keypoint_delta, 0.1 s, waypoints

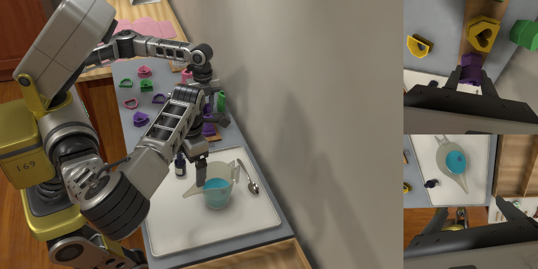R -27 685 594, 0 100 0, 46 0 -89, 110. L 14 843 997, 5 99 -16, 96 0 28, 41. Base. Camera 1806, 0 70 72, 100 -1 0

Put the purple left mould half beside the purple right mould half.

R500500500 L502507494490500498510500503 B500500500
